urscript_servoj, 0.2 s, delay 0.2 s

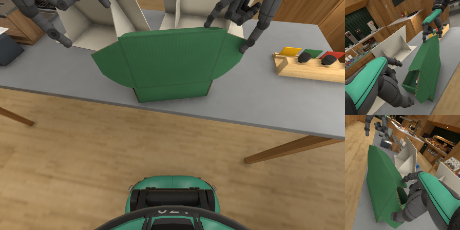R joints 73 63 -38 116 105 -66 -4, 493 -128 212, -4 33 -94, 58 78 25, 52, tips 15 0 124, 23 99 125, 6 35 72, -10 34 66, -20 35 59. L joints 58 72 -13 127 101 -69 13, 455 170 258, 6 -34 -94, -75 61 -26, 55, tips 15 -1 124, 21 -105 124, 6 -36 72, -9 -34 66, -20 -35 59. Torso joints 139. Base. Head 0 47. Camera 190 0 393, 46 0 -89, 0 -100 0
servoj([1.2765, 1.1003, -0.6645, 2.0280, 1.8242, -1.1483, -0.0748]) # right
rq_move(117) # right
set_thumb([0.015, 0.000, 0.124]) # right
set_index([0.023, 0.099, 0.125]) # right
set_middle([0.006, 0.035, 0.072]) # right
set_ring([-0.010, 0.034, 0.066]) # right
set_little([-0.020, 0.035, 0.059]) # right
servoj([1.0103, 1.2503, -0.2235, 2.2251, 1.7656, -1.2052, 0.2204]) # left
rq_move(109) # left
set_thumb([0.015, -0.001, 0.124]) # left
set_index([0.021, -0.105, 0.124]) # left
set_middle([0.006, -0.036, 0.072]) # left
set_ring([-0.009, -0.034, 0.066]) # left
set_little([-0.020, -0.035, 0.059]) # left
set_torso([0.139])
set_base([0.000, 0.000, 0.0000])
set_head([0.0011, 0.8188])

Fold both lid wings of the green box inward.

servoj([1.2776, 1.0981, -0.6683, 2.0265, 1.8222, -1.1542, -0.0755]) # right
rq_move(122) # right
set_index([0.023, 0.096, 0.126]) # right
set_middle([0.006, 0.036, 0.073]) # right
set_little([-0.020, 0.036, 0.060]) # right
servoj([1.0266, 1.2218, -0.2644, 2.2418, 1.7205, -1.1994, 0.2521]) # left
rq_move(118) # left
set_index([0.021, -0.097, 0.125]) # left
set_middle([0.006, -0.036, 0.073]) # left
set_ring([-0.010, -0.033, 0.066]) # left
set_little([-0.019, -0.035, 0.059]) # left
set_head([0.0029, 0.8180])
